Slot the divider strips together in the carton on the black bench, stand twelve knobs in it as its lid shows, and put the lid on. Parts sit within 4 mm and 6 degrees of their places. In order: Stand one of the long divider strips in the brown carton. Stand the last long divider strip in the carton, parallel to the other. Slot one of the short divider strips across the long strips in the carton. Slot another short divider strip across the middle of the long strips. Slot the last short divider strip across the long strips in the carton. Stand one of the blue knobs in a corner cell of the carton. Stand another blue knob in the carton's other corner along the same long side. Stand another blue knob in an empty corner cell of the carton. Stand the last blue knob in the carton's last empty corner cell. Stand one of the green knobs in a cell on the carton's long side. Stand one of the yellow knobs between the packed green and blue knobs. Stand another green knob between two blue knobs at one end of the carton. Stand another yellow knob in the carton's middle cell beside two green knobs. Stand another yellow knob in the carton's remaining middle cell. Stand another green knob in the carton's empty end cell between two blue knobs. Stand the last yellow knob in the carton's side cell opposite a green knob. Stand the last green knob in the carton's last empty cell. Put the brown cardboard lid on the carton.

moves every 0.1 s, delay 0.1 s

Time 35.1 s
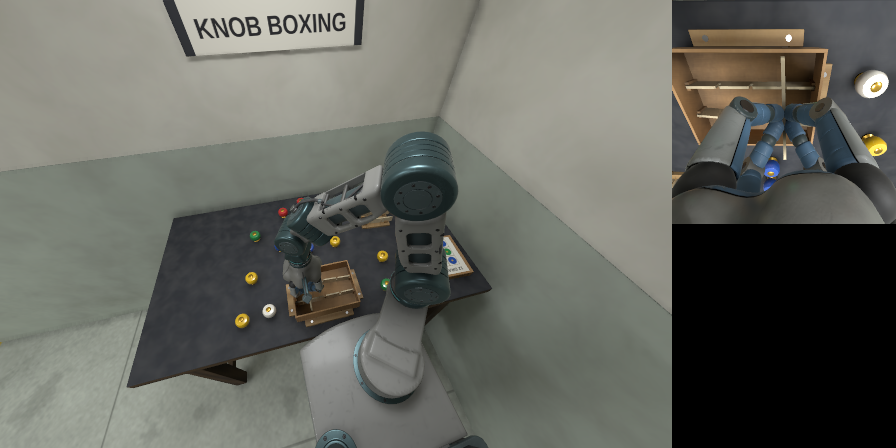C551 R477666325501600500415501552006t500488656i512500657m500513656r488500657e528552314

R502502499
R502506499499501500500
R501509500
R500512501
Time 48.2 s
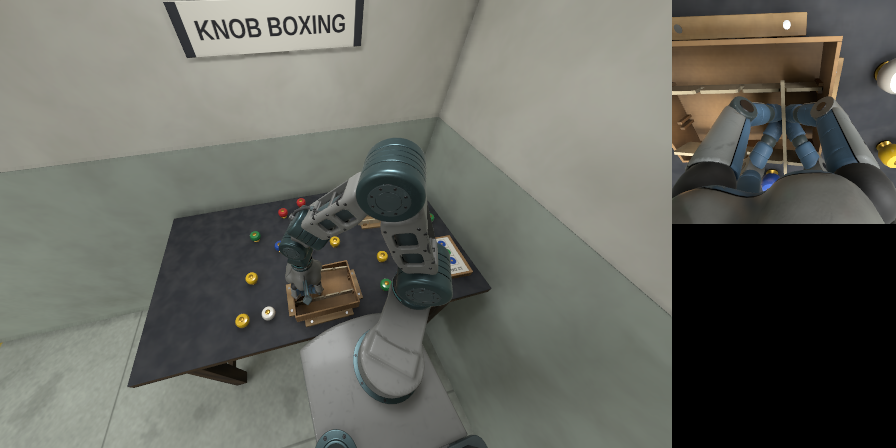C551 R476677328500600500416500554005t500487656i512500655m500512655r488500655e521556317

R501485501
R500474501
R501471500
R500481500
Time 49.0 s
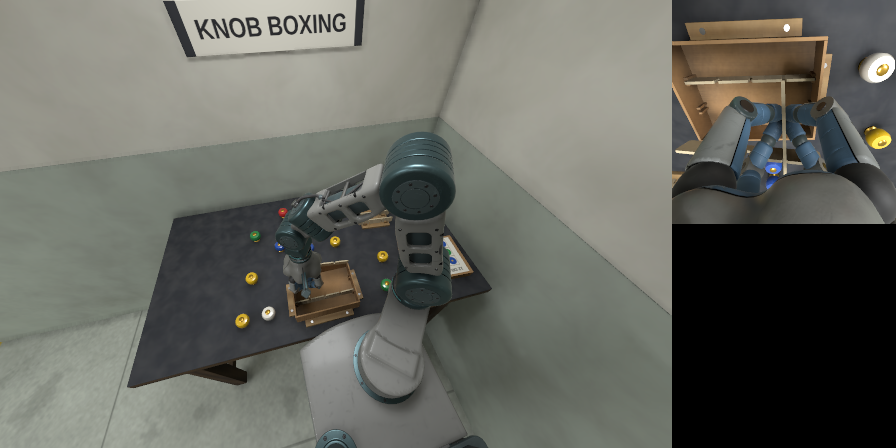C551 R477666328500600499416501555006t500487656i512500656m500512656r488500656e529553314

R498504503
R498507503
R499510501
R500512500
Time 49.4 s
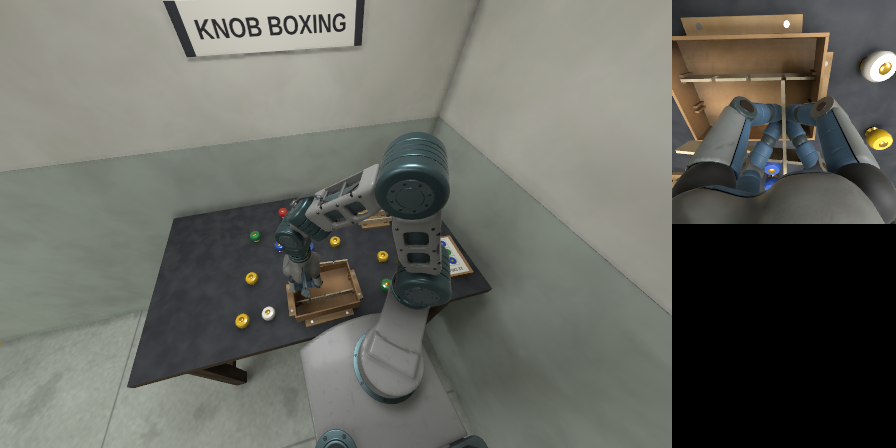C551 R476668329500600499416501554006t500487656i512500656m500512656r488500656e527553315

R501513500
R501513500
R500513500
R500512499
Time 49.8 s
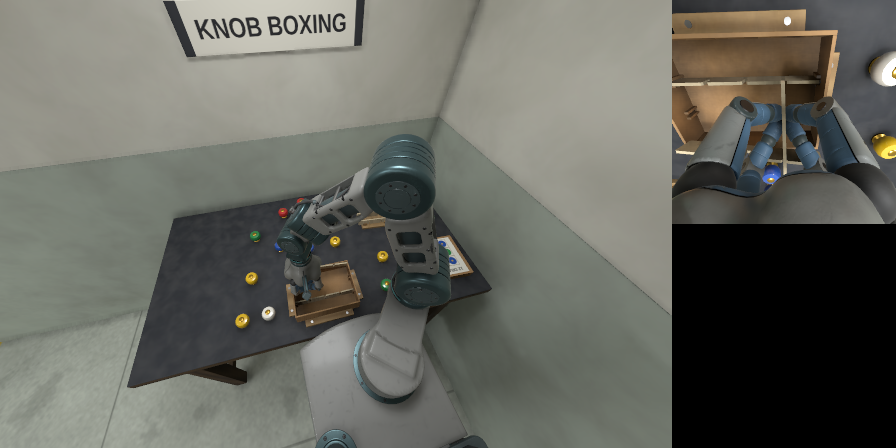C551 R476673329500600499416501554006t500487656i512500656m500513656r488500656e523555316

R500511500
R500509500
R501510500
hold
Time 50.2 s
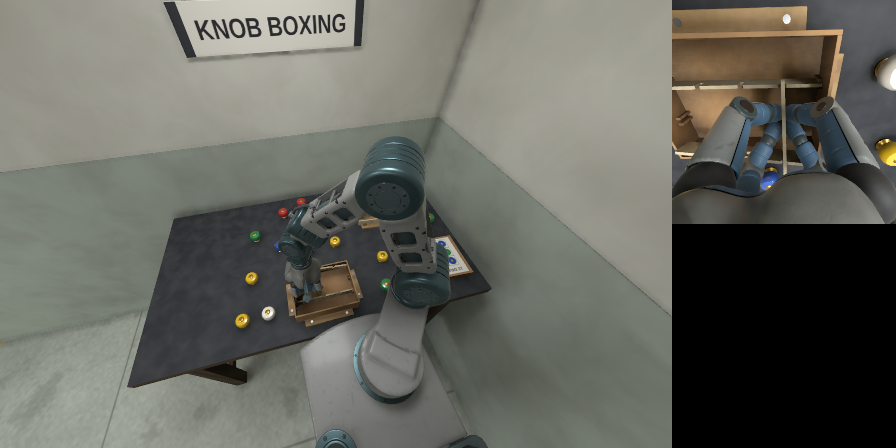C551 R476676329500600500416500554006t500487656i512500655m500512655r488500655e520556317

hold
R501488500
R498468501
R485462505497500499500
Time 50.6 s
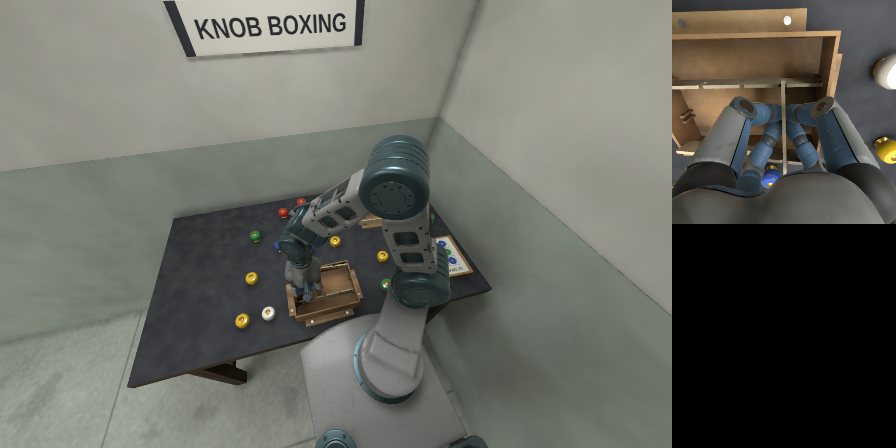C551 R477673328500600499416500554006t500487656i512500656m500512656r488500656e522555316

R472471508494500498500
R456484513491500497500
R448494515489500497500
R447508516489500497500
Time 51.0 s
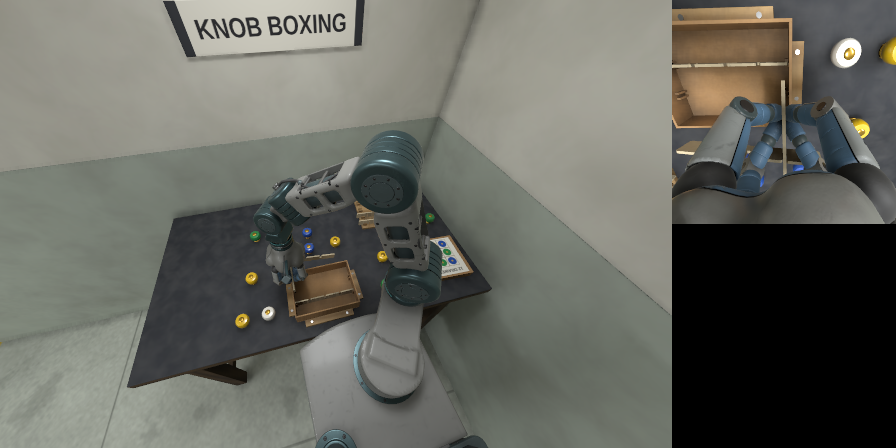C551 R463662332503599490416508553006t500487656i512500656m500512656r488500656e520555319

R452521515489500498500
R468530510491500498500
R484531505493500499500
R494520501496500500500
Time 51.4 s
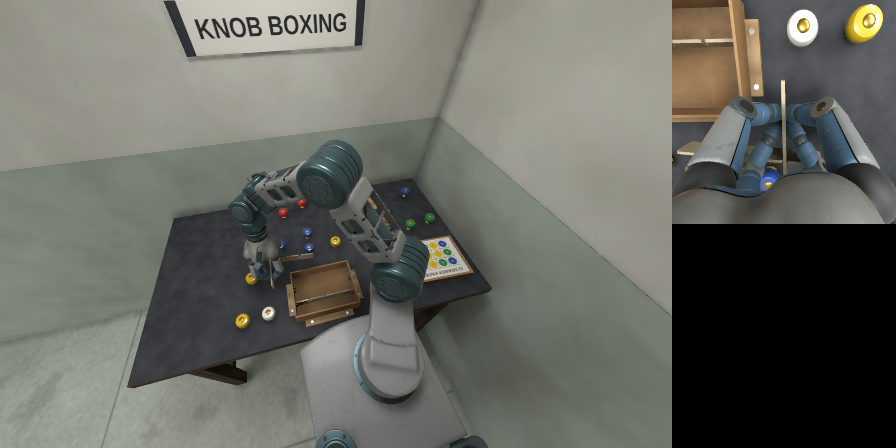C551 R446671337507597475416519551006t500487656i512500656m500512656r488500656e498565331

R498508501
R500501500
hold
hold
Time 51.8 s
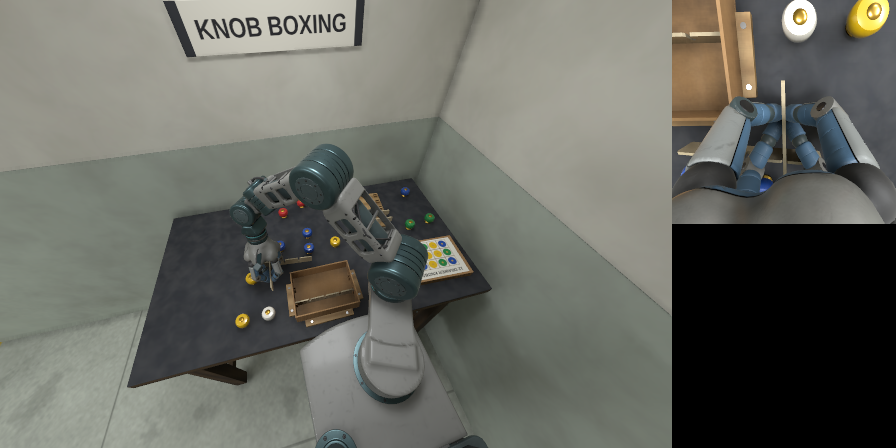C551 R445675337507596473416520551006t500487656i512500656m500512656r488500656e494569334

R500501500e503504500
R501508500e500506501
R501514500
R500515500
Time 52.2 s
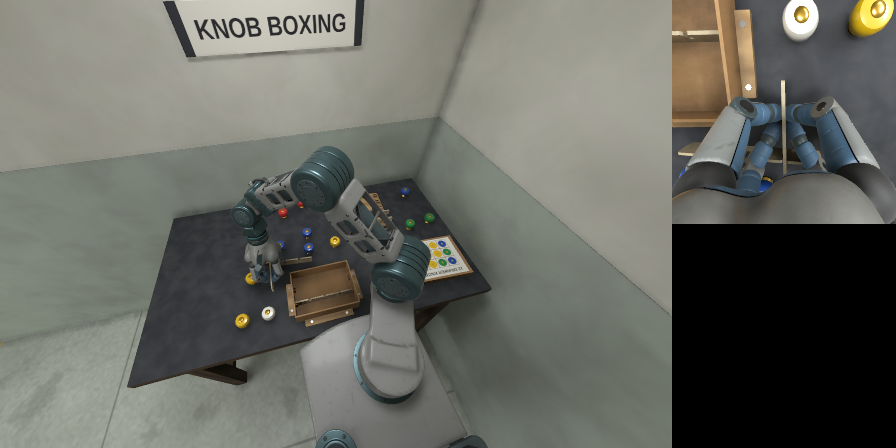C551 R445677337507596473416520551006t500487656i512500656m500512656r488500656e494570335

R500512500500500501500
R501509500
R500506500t500507496i489500494m500489494r511500494
Rt500502499i496500498m500496498r504500498
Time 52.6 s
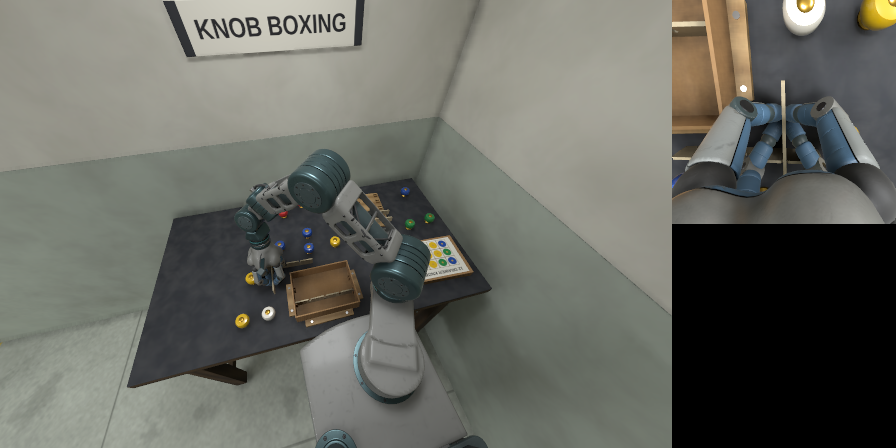C551 R446682337506596473416520551006t500487656i512500656m500512656r488500656e492572335

Rt500499500i501500500m500501500r499500500
Rt500497500i503500500m500503500r497500500
hold
hold
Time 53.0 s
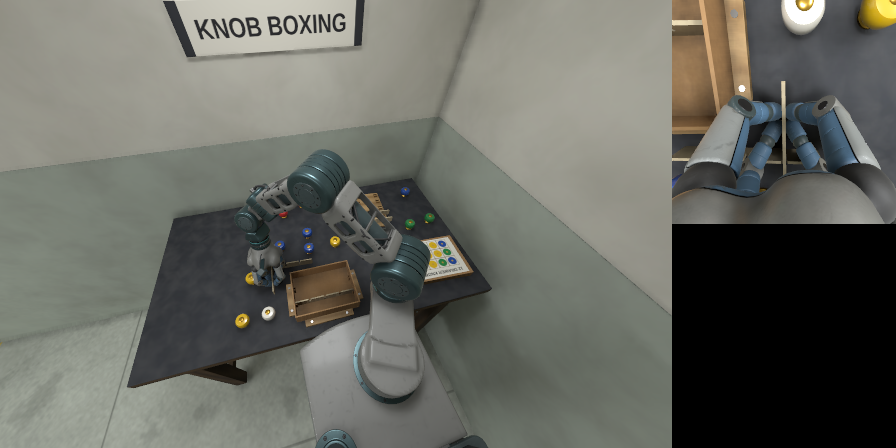C551 R445682337506596473416520551011t500485657i515500656m500515656r486500656e492573336

Rt500495500i504500500m500505500r495500500
R500498501t500493501i507500501m500508501r492500501
R500495501t500493501i508500501m500511502r489500502
R500488500t500494501i508500501m500510502r491500502
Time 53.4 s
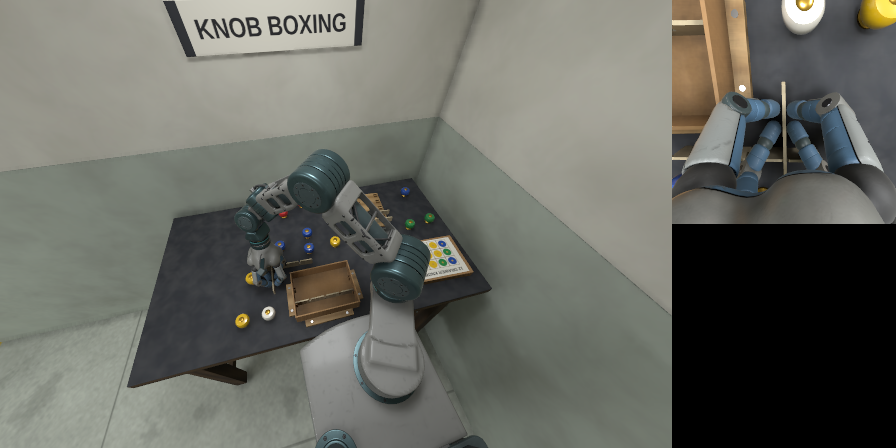C551 R445681337506596473416520551022t500479657i520500656m500520656r480500656e492572336

R500482500500501500500m500505501r495500501
R500478501500504499500
R500478502501507499500t500499500
R500485502502512499500
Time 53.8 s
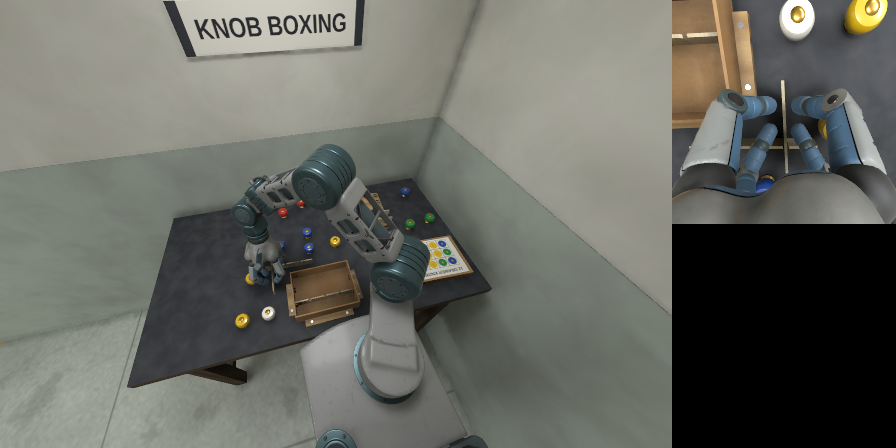C551 R445674337506596473418520554034t500474658i526500657m500527658r474500658e494569335

R500492502502516498500
R500496503503518498500
R499497504503518498500
R499497504503518498500
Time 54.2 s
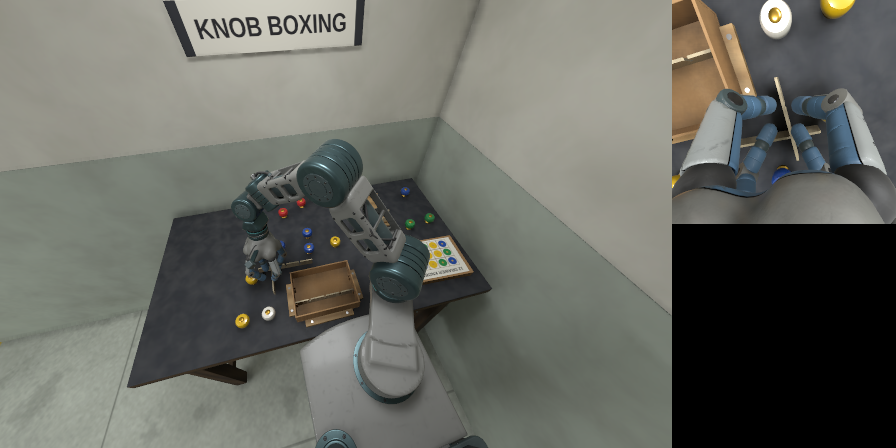C551 R445670339502597476433519572034t500474658i526500657m500527658r473500658e498566333

R499498505503518498500
R499499505503518498500
R499499505503518498500
R499499505503518498500
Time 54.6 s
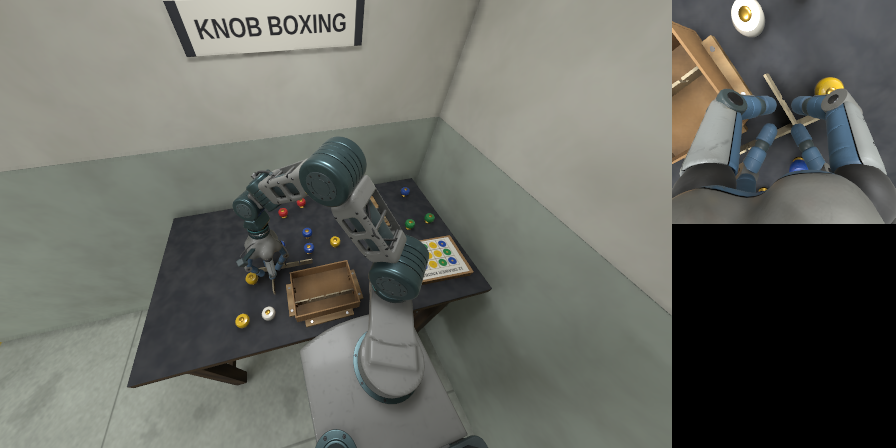C551 R445670341499598480456518588034t500474658i526500657m500527658r473500658e499564332

R499499505504518498500
R499500504504518498500
R499500504503518498500
R499500505503518498500e503501497
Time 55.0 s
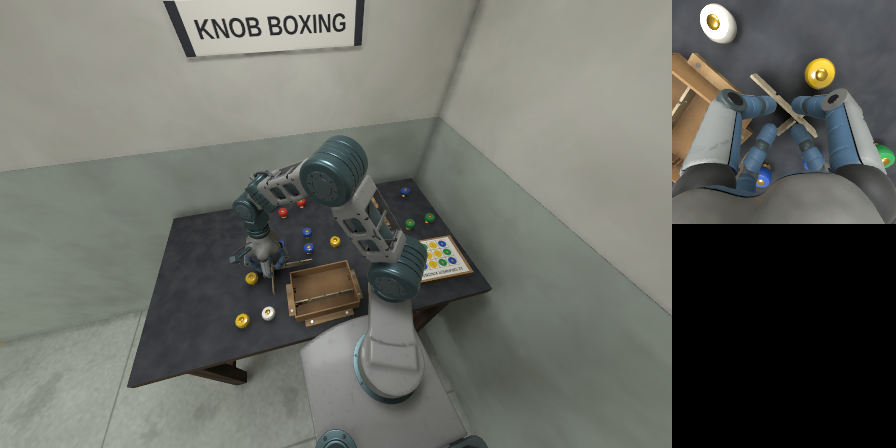C551 R444669343498599486481514597034t500474658i526500657m500527658r473500658e499563331

R499500505503518498500
R499500504503518498500
R498500504503518498500
R498500505504518498500
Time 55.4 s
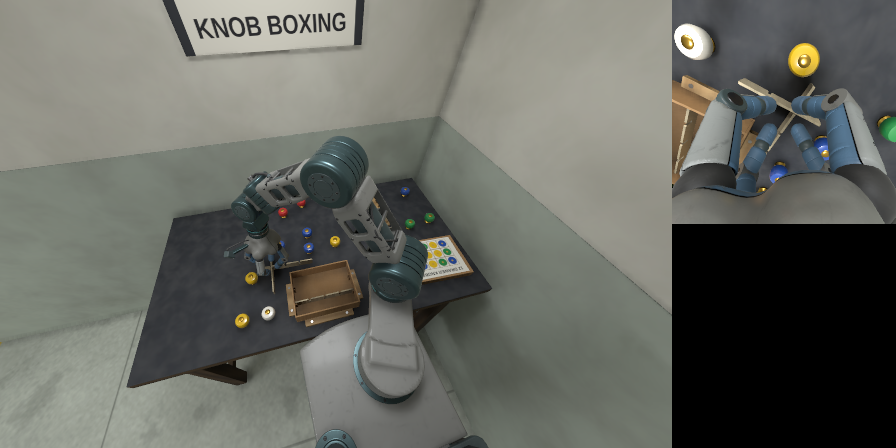C551 R444669345497599490508510599034t500474658i526500657m500527658r473500658e500562330

R499500505504518499500
R499500504504518499500
R499501504503518498500
R499502504503518498500
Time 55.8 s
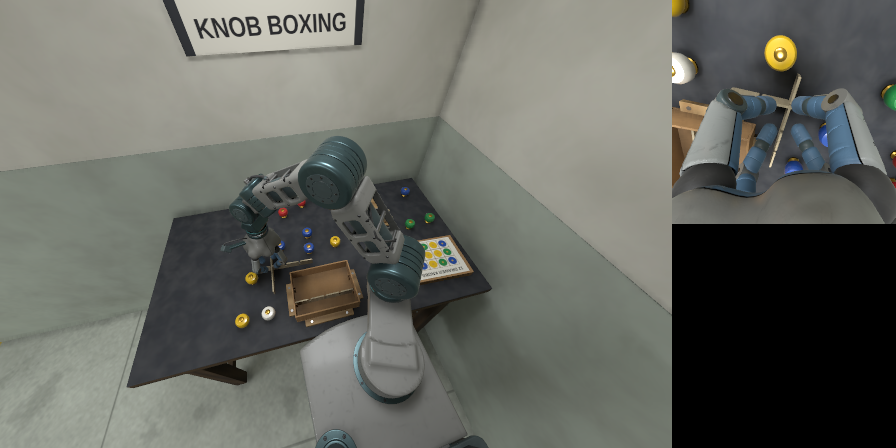C551 R443669347498600496534504594034t500474658i526500657m500527658r473500658e499562328

R499503504503517498500
R500502502502511499500
hold
hold
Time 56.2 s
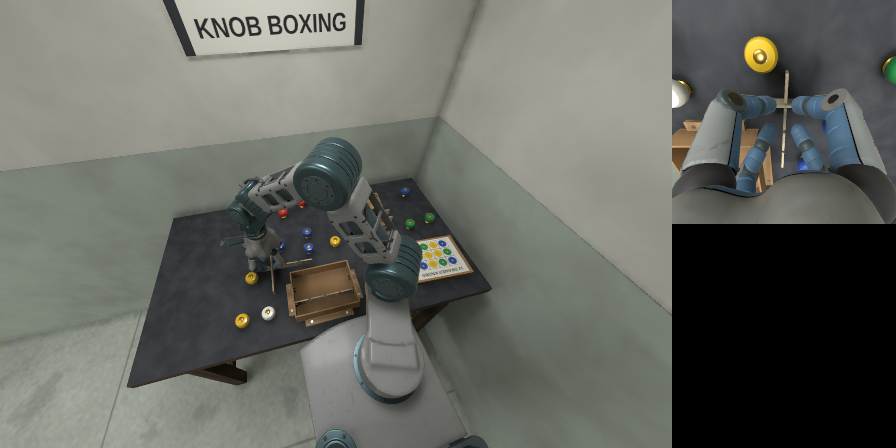C551 R443670348500600500552501585034t500474658i526500657m500527658r473500658e497562328

R498508501500502500500t500501500m500499500r501500500
R497516501501504499500t500504498i495500498m500494498r506500498
R497520501501504499500t500504500i496500500m500496500r504500500
R499519500500502500500t500503499i495500498m500495498r505500498
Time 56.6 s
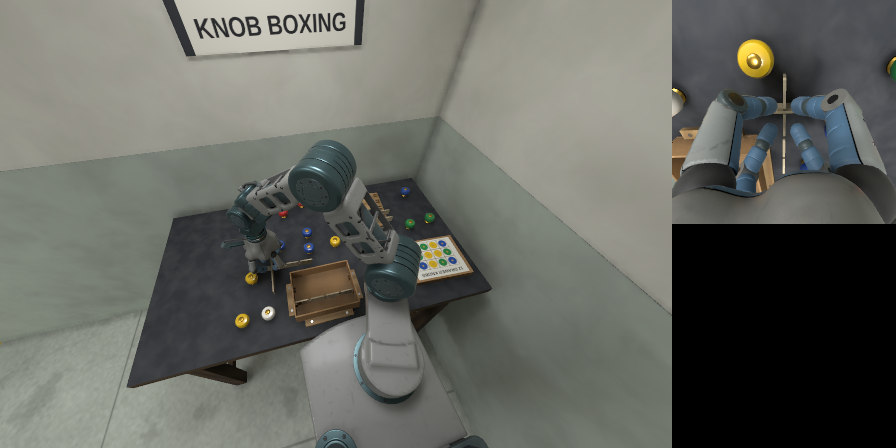C551 R442675349501600500555499583029t500476657i524500656m500524657r476500657e495563328

R500514500t500501501i499500501m500499501r500500501
R500508500t500503499i495500499m500494498r506500498
Rt500499500i503500501m500502501r498500501
Ri502500501m500502501r499500501
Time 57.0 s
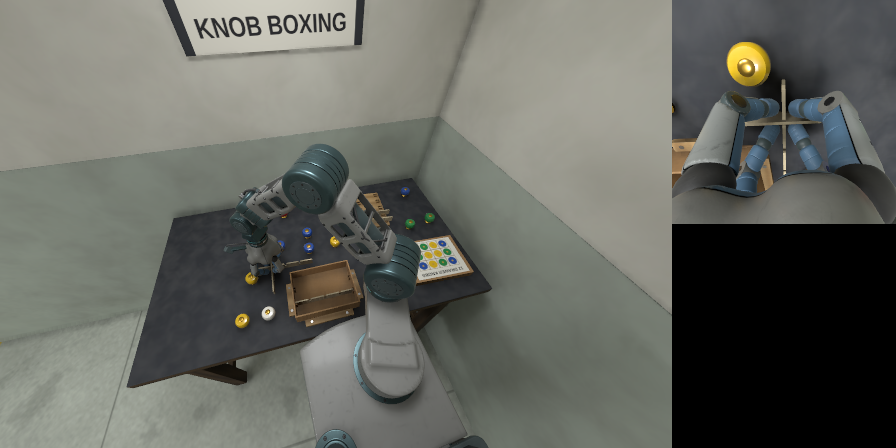C551 R442680349500600500556500583022t500479657i520500656m500520656r480500656e491566329

Rt500503501i498500501m500498501r502500501
Rt500503501i497500501
Rt500504500i496500500m500496500r505500500
Rt500505500i495500500m500496500r505500500
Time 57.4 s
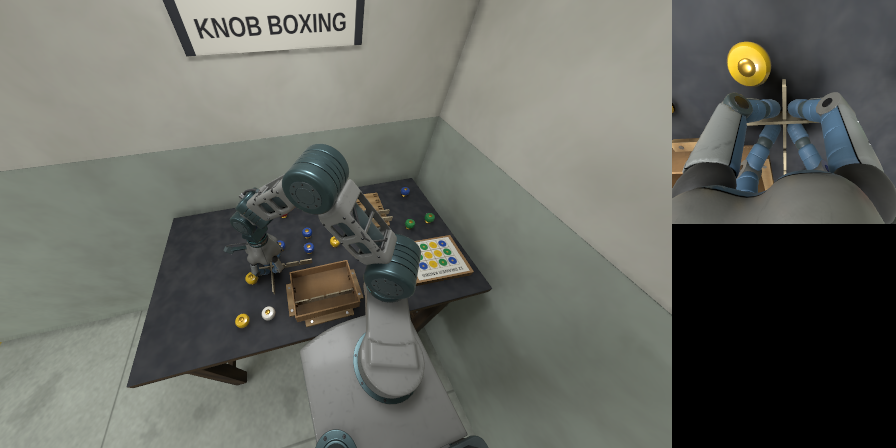C551 R442680349500600500556500583019t500481658i520500657m500519657r481500657e491566329

Rt500505500i495500500m500496500r505500500
Rt500505500i495500500m500495500r505500500
Ri495500500m500495500r502500500
Rt500503498i496500498m500497498r504500498
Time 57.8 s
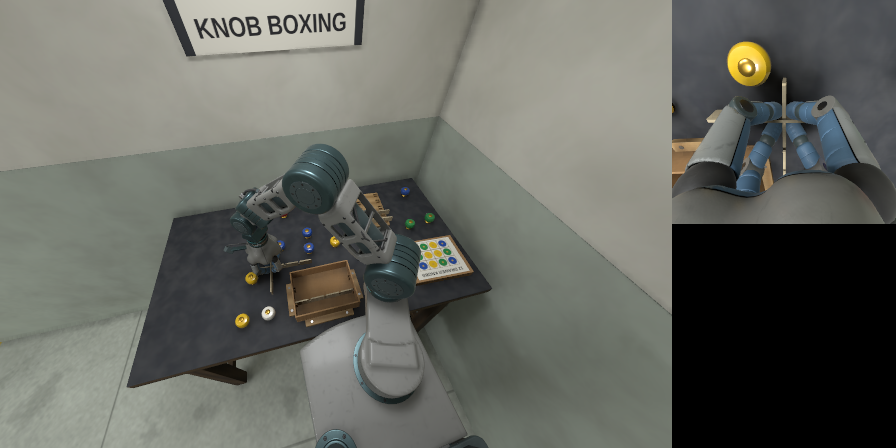C551 R442680349500600500556500583011t500485658i515500658m500515658r485500658e491566329

Rt500507496i490500494m500490494r511500494
Rt500511494i484500490m500484490r517500490
Rt500511494i483500490m500483490r518500489
Rr517500490
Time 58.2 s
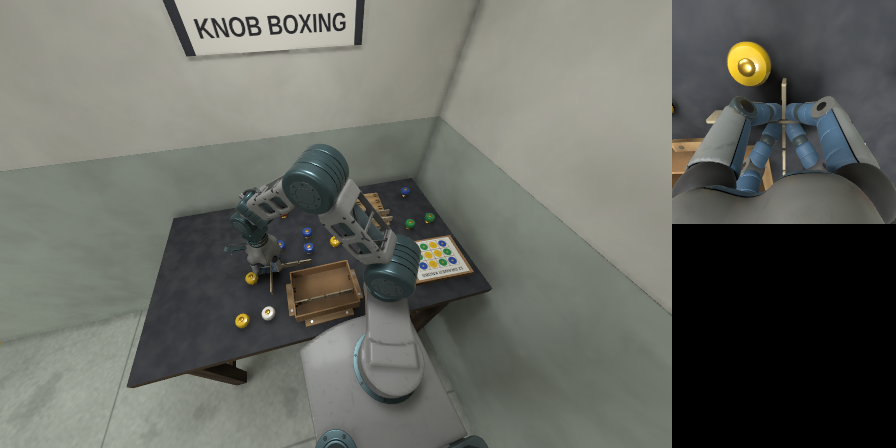C551 R442680349500600500556500583008t500487657i513500657m500513656r487500657e491566329

hold
hold
R500484500
R502468499
R514460493500499500500
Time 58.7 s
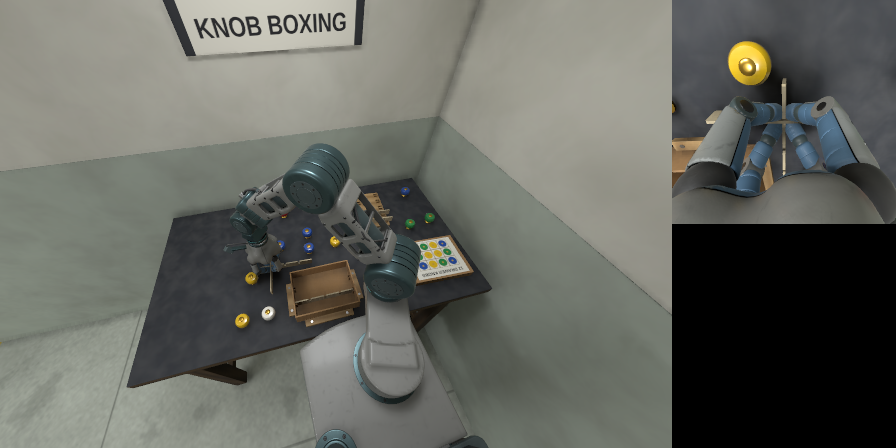C551 R442677349500600500556500583007t500487657i513500657m500513656r487500657e493565329

R527462486
R540474479500498500500
R548487475
R551498473500498499500
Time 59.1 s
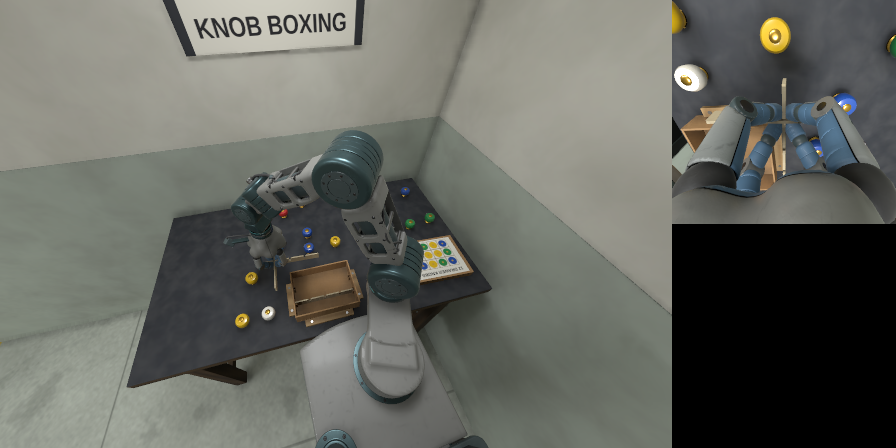C551 R452663343499600501555500584007t500487657i513500657m500513656r487500657e508556323

R550503473499498499500
R542509477499498499500
R532513483
R517510491
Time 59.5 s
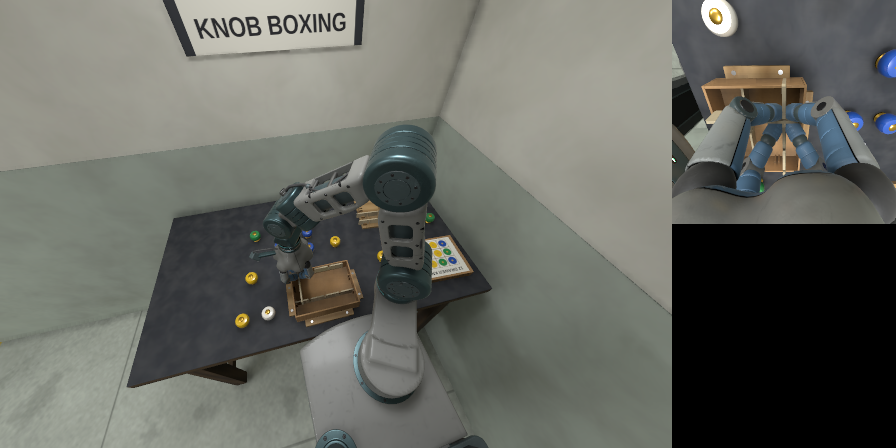C551 R472663333500600501552500585007t500487657i513500657m500513656r487500657e524551317

hold
hold
hold
R500500500
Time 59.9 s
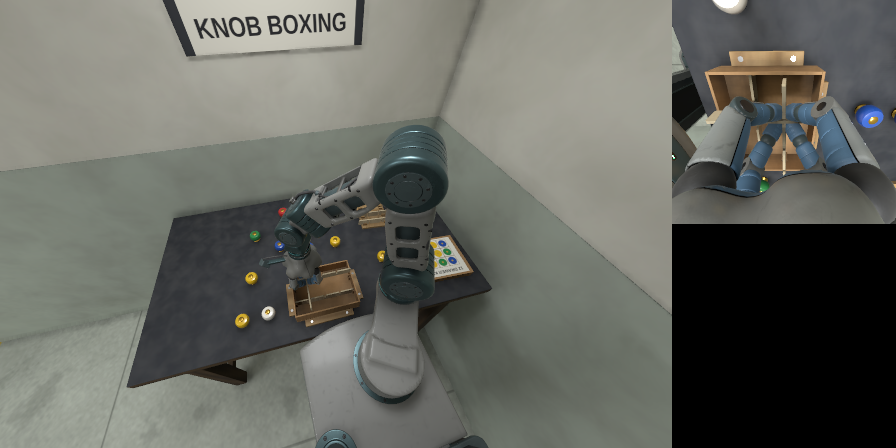C551 R476666330500600500552500585007t500487657i513500657m500513656r487500657e526551316

hold
R500502501498500499500
R500505502496500499500
R500507501497500499500
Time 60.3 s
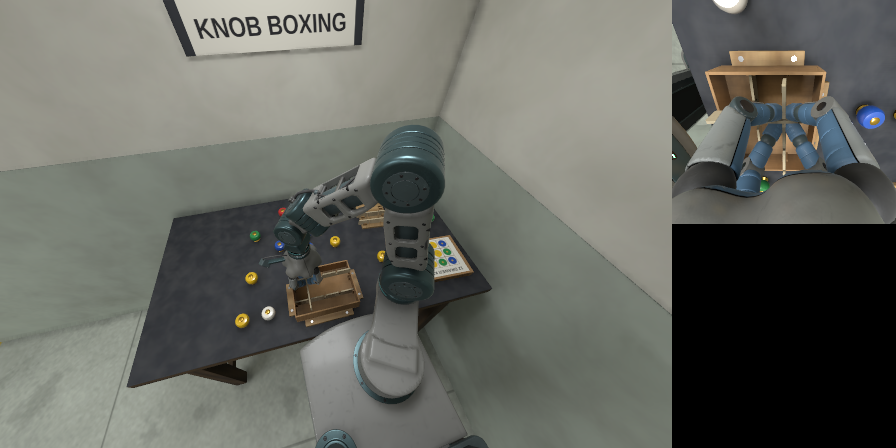C551 R476666331501600498552501585007t500487657i513500657m500513656r487500657e526551316

R500507500
R500507500
R500508500
R500508500m499485492
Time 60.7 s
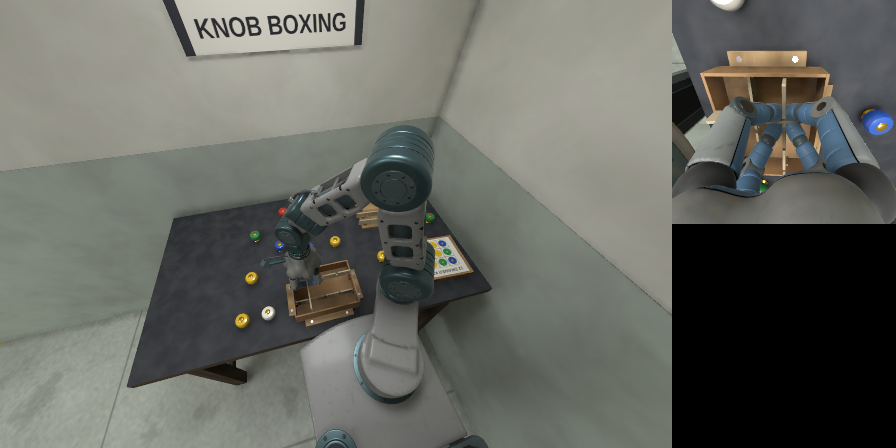C551 R476670331502600496552502585007t500487657i513500657m500513656r487500657e523552318

R500507500
R500505500
R500503500
R500502500
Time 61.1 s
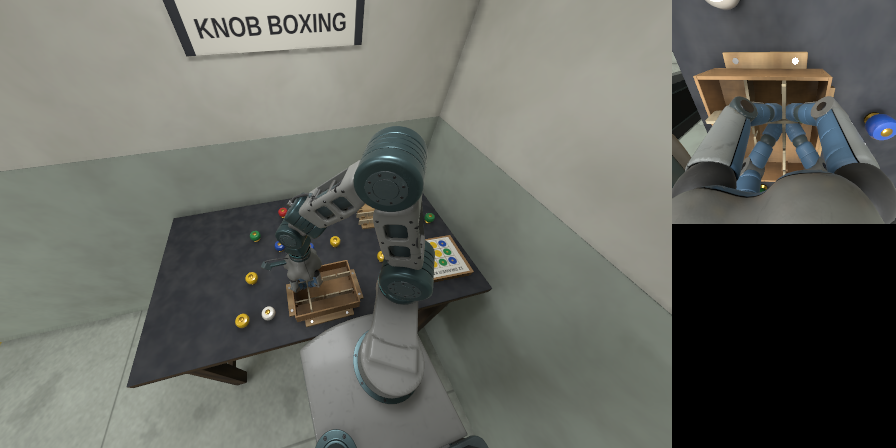C551 R476672331502600496552502585007t500487657i513500657m500513656r487500657e520553319

hold
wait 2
R500501500
R501502500
R501503500
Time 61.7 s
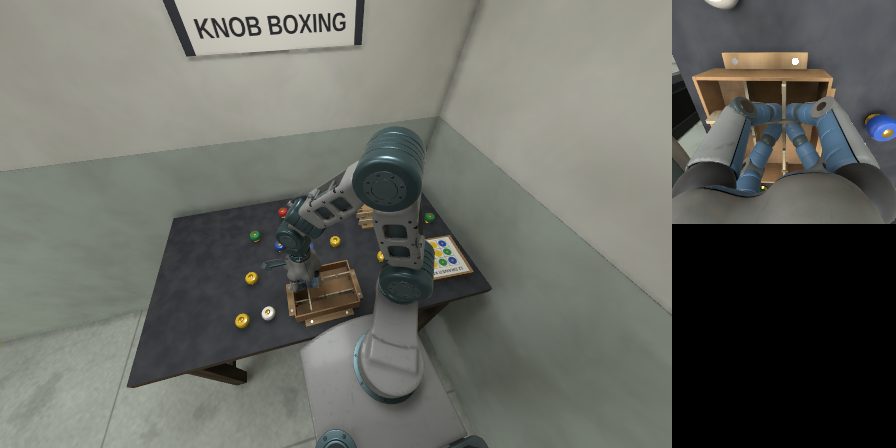C551 R476673331502600497552502585007t500487657i513500657m500513656r487500657e520553319

R500503500
R500503500500500499500
R500503500
R500503500
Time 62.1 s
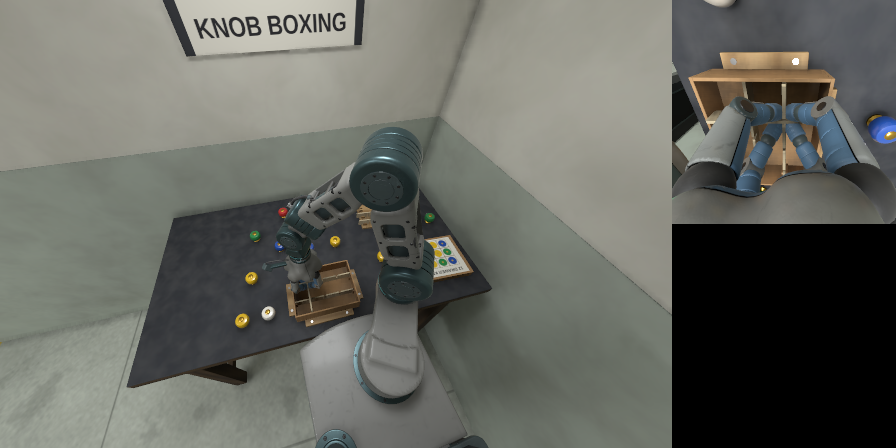C551 R476674331502600496552502585007t500487657i513500657m500513656r487500657e519553319

R500503500
hold
hold
Ri484499491m499485492r517499490
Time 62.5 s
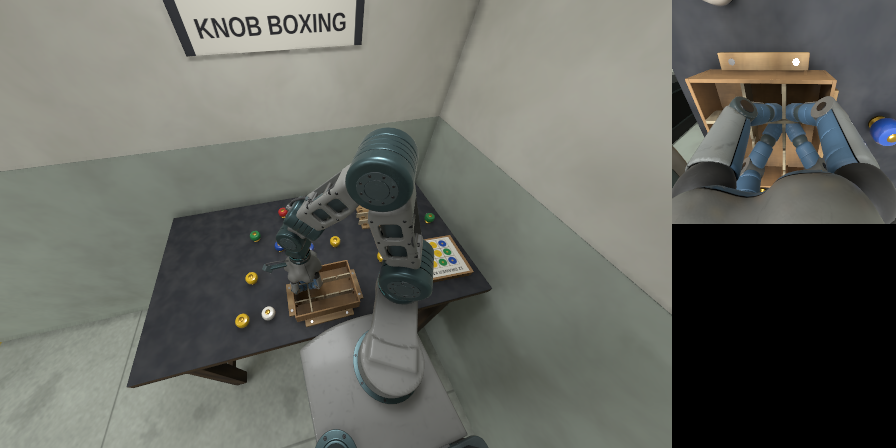C551 R476675331502600497552502585007t500487657i513500657m500513656r487500657e518554319

Ri484499491m499485492r517499490
Ri484499491m499485492r517499490
R500502500i484499491m499485492r517499490
R500504500i484499491m499485492r517499490e500503501
R500506500i484499491m499485492r517499490
R501507500i484499491m499485492r517499490
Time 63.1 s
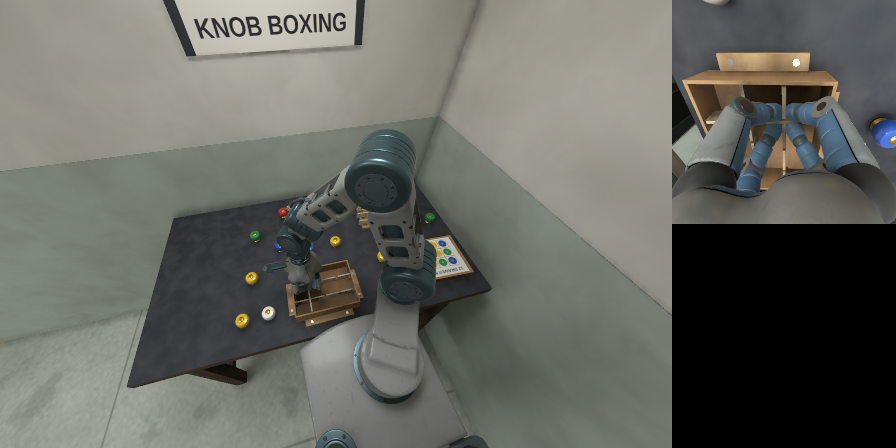C551 R476677331503600496552502585007t500487657i513500657m500513656r487500657e517554320

R500507501i484499491m499485492r517499490
R500505500i484499491m499485492r517499490
R500503500i484499491m498485492r517499490
R500503500i484499491m498485492r517499490
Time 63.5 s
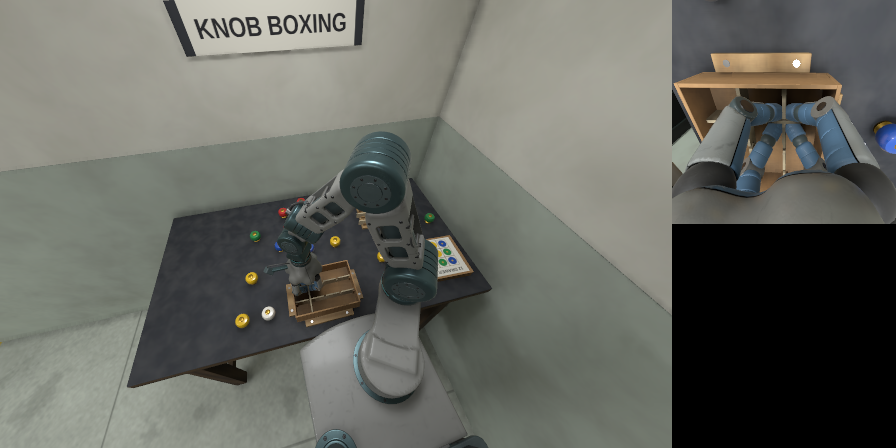C551 R476679331502600497552502585007t500487657i513500657m500513656r487500657e515556320

Ri484499491m498485492r517499490
Ri485499492m498485492r517499490
Ri485499492m498485492r517499490
Ri485499492m498485492r518499490
Ri485499492m498485492r518499490
Rt500507496i488499494m499489494r513499493
R500501500t500503499i496500498m500496498r505500498
Rt500499500i501500500m500501500r499500500
Rt500497500i503500500m500503500r497500500
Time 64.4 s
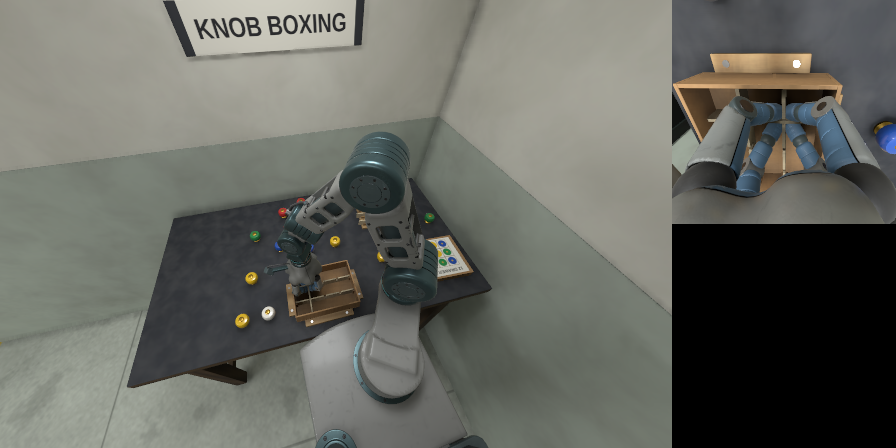C551 R476679331502600497552502585009t500486657i514500657m500514656r486500657e515556320

R500501500t500495500i505500500m500505500r495500500
hold
hold
Rt500498500i502500500m500502500r498500500
R500498500t500497500i503500500m500503500r497500500
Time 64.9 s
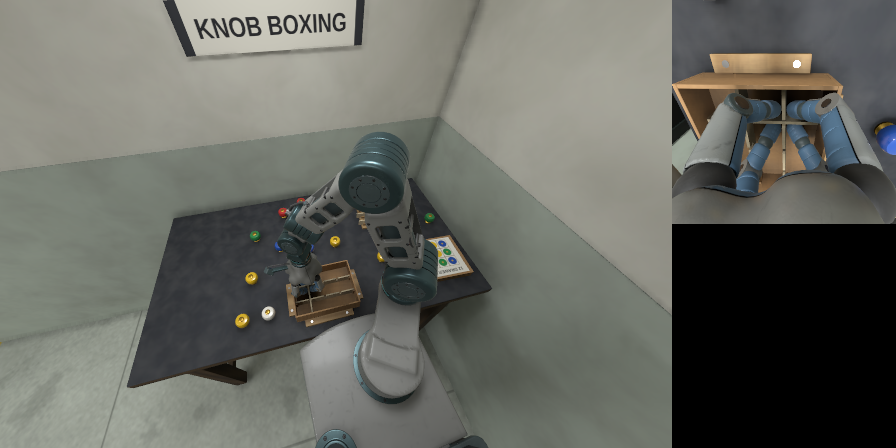C551 R476679331502600497552502585018t500481657i518500657m500519657r481500657e515556320

R500494500i503500501m500503501
R500488500r498500500
R500482500
R501477501
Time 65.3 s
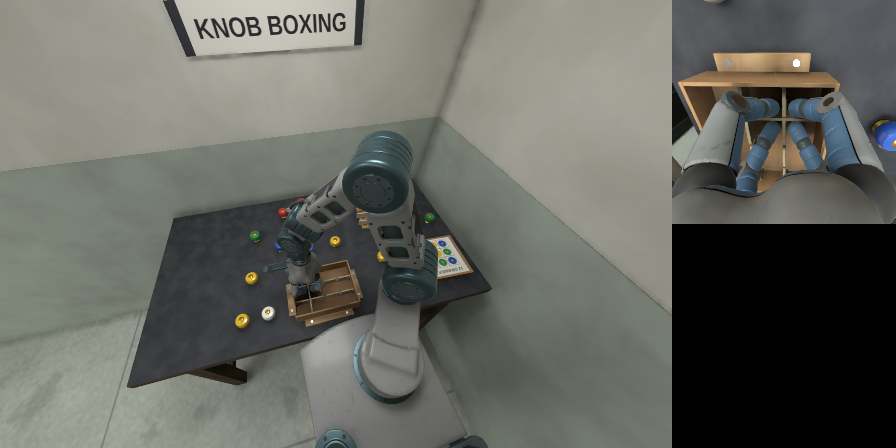C551 R476677331502600497552502585024t500478657i521500657m500521657r479500657e517555320

R505471506
R511467514500501500500
R520475527
R529488537501501500500
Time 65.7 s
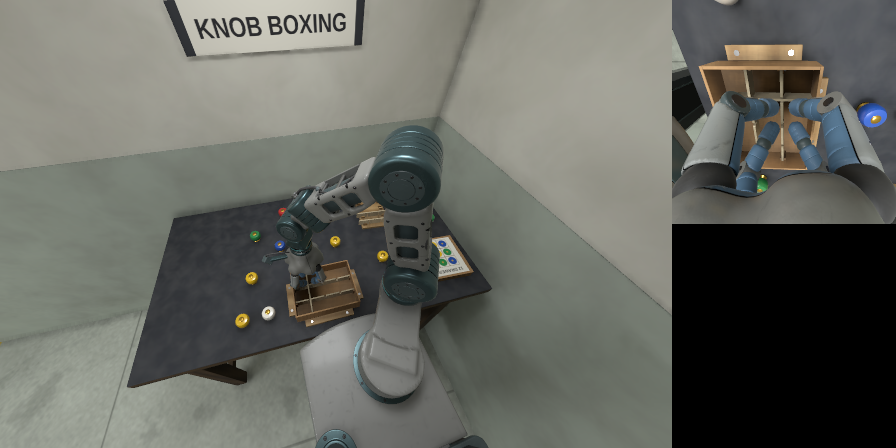C551 R479665333502600497553502585024t500478657i522500658m500522657r478500657e528551317

R534497543
R535499544501501500500
R535500544
R534500544501501500500
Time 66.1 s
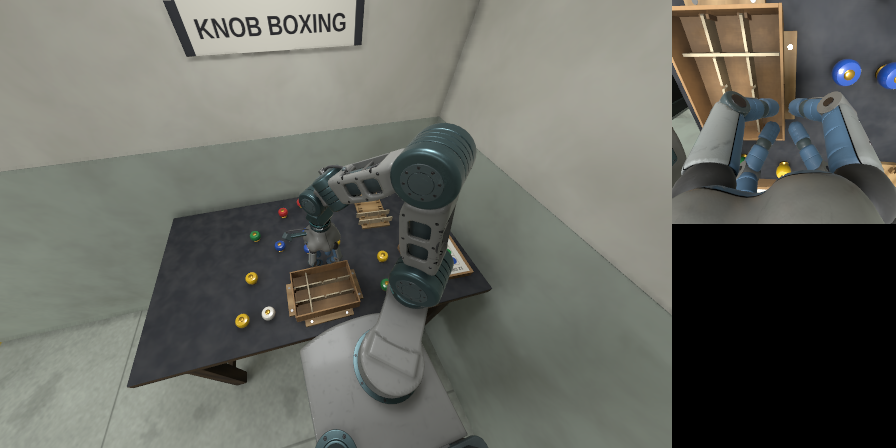C551 R492662350501600497554501584024t500478657i522500658m500522657r478500657e536551318

R535500544501502500500
R535500544
R534500544501501500500
R534500544501501500500
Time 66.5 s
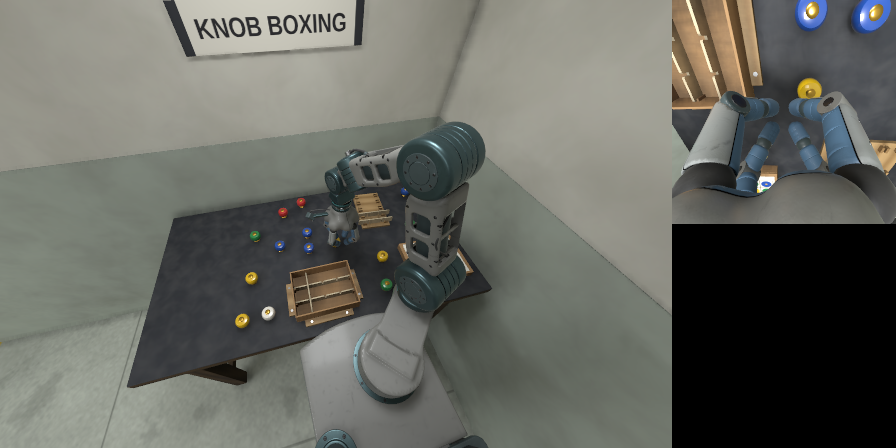C551 R506662369501600498555501583024t500478657i522500658m500522657r478500657e539553324

R534500544
R534500544501501500500e511511522
R534500544
R535501543502502500500
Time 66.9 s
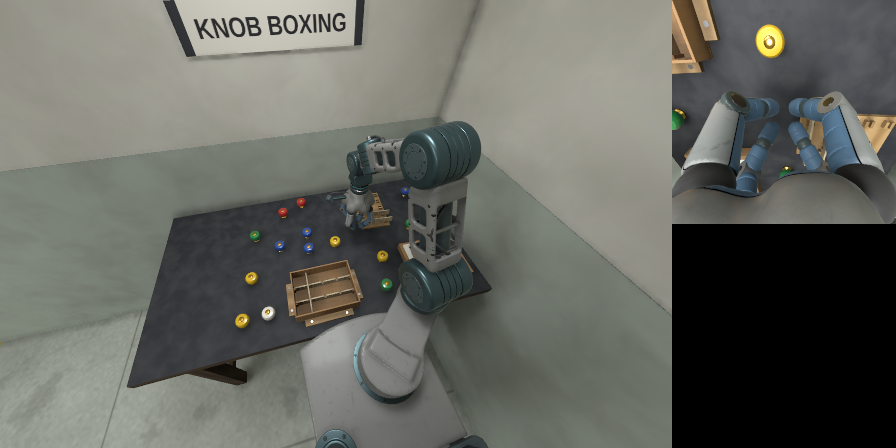C551 R521662387500600498556501583024t500478657i522500658m500522657r478500657e543557333

R534503544
R533505542
R527510535501501500500
R519513525
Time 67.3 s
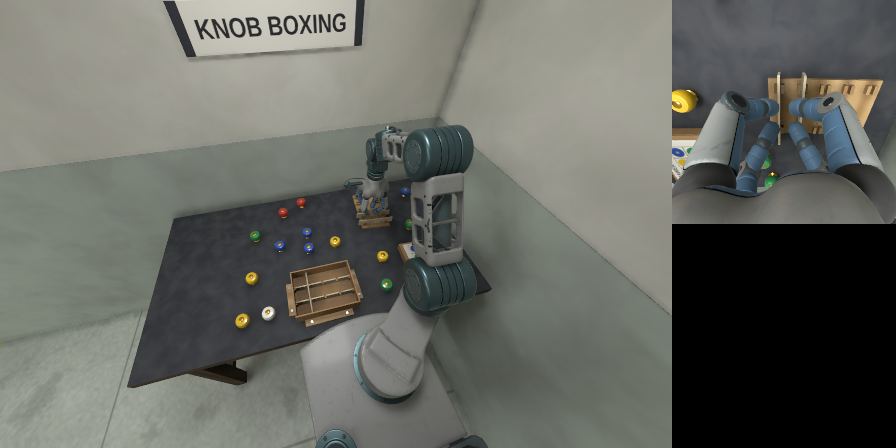C551 R536663406500600499558501582024t500478657i522500658m500522657r478500657e547563344

R509510513
hold
hold
hold
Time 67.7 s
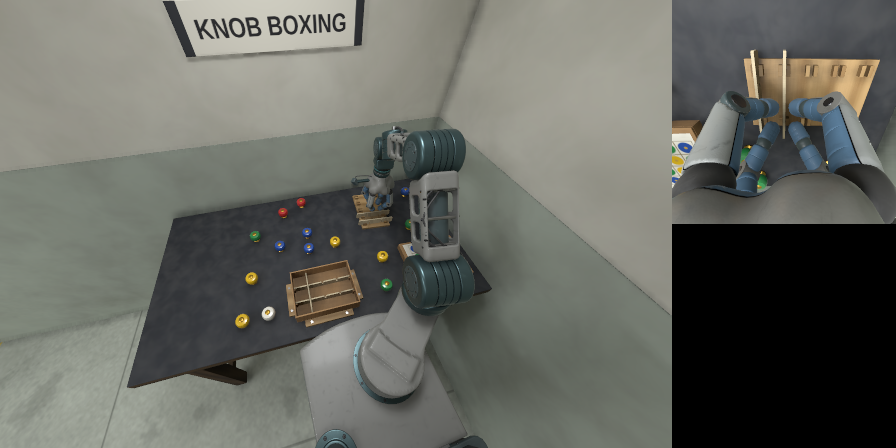C551 R541667413500600500558500581024t500478657i522500658m500522657r478500657e549567350

hold
R498510500
R496519499500501500500
R496522499
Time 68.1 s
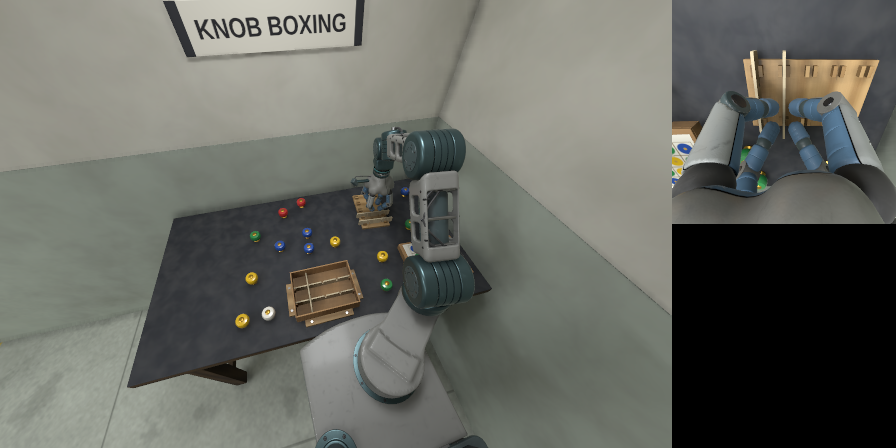C551 R540668413500600500558500581024t500478657i522500658m500522657r478500657e548567351

R499519500t500504500i495500500m500495500r504500500
R500512500
R500507500t500504500i495500500m500495500r505500500
Rt500504500i494500500m500495500r505500500
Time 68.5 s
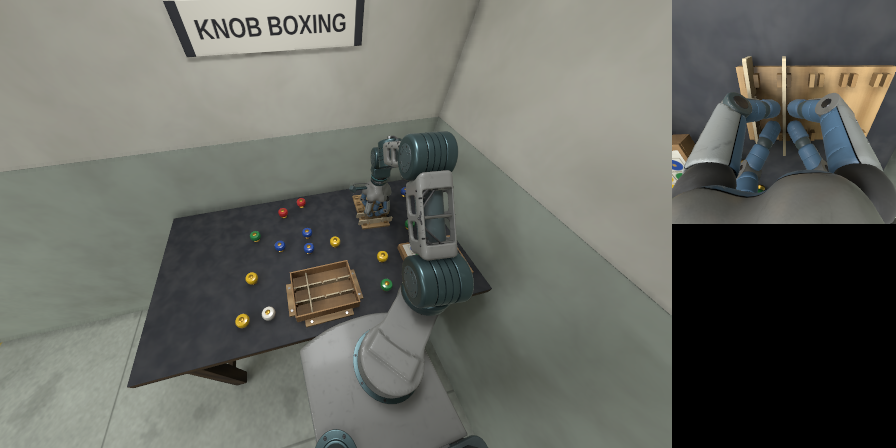C551 R540676412500600500559500581019t500481657i519500658m500519658r481500657e547570353

Rt500504500i495500500m500495500r505500500
Rt500504500i494500500m500495500r505500500
Rt500499500i498500499m500499499r501500499
Rt500504498i492500495m500492496r507500496
